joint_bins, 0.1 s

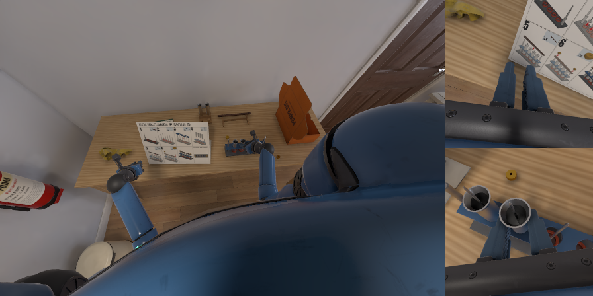R joints 31 -4 86 40 -54 117, 509 -340 901, 70 19 -69, 26 -96 1, 28. L joints 13 -5 109 14 -61 160, 547 278 1014, 71 -6 -71, -8 -100 0, 16. Torso joints 831. Base. Camera 86 -22 1739, 46 -18 -87, -37 -93 0

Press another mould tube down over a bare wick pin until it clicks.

128 128 128 128 128 128 0 128 128 128 128 128 128 42 128 128 128 128
